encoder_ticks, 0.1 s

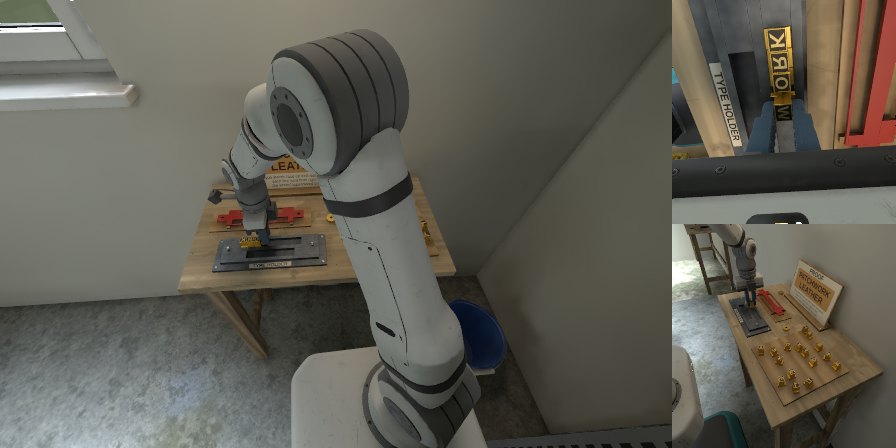R joints -35 25 110 0 44 127, 465 279 849, 1 0 -100, 100 -4 1, 15. Torso joints 391. Camera 1 141 1419, 64 -7 -76, -11 -99 0
1654,2331,3304,2046,2551,3491,15,391

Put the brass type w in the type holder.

1652,2335,3302,2046,2549,3499,0,391
